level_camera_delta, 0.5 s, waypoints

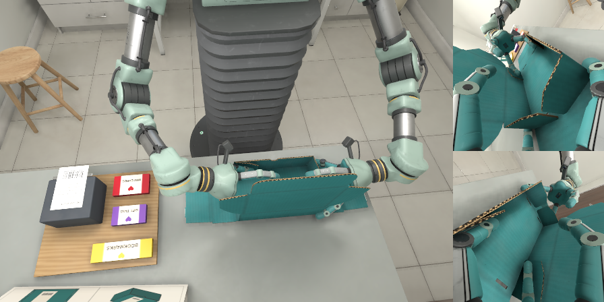R 95 634 226, 88 47 8, 31 -44 -84, 109, tips 0 -62 147, 55 31 147, -55 30 147. L 236 640 236, -96 26 -11, 3 48 88, 142, tips 0 95 138, 58 -34 149, -80 -48 140. Base. Camera 697, 1 89 46, 100 -1 0

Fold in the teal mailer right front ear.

R423497493500500500505t500497500i500500500m499505500 L498503501500499501497t504486506i500500500m508520506 B500501500
